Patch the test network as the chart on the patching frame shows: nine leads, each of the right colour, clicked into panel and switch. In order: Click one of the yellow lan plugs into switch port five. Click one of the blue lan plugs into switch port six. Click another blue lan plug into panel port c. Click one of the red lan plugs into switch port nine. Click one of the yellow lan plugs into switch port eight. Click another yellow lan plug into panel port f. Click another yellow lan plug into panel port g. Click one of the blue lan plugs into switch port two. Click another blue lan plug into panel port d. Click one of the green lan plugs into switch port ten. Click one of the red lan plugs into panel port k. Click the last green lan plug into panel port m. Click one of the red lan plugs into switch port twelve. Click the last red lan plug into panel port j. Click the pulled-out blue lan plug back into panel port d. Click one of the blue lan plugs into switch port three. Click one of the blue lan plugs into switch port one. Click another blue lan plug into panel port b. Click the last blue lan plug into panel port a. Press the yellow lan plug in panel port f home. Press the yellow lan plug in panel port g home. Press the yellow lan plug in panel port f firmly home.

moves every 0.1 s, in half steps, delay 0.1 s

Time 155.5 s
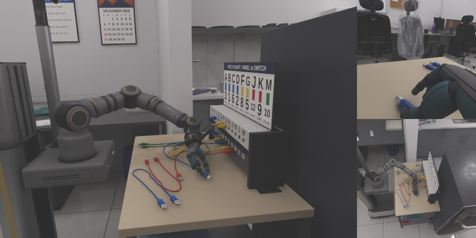C514 R522597439546572448438484423016t512520605i513559605m505537562e447540515

R505514496
hold
hold
hold
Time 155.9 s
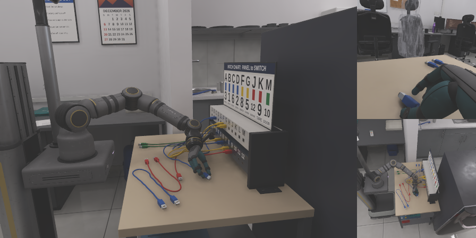C514 R522599439547572449438484423016t512520605i513559605m505537562e449542513

hold
R500500500t500507500i500495500
R501500502
R501500504t500506500i500494500
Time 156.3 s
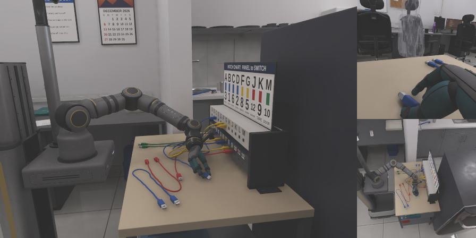C514 R522599439547572449439485423010t513524605i513556606m505537562e448542514

R502500506t500506500i500494500
Rt500506500i500494500
Rt500506500i500494500
Rt500503499i500497499
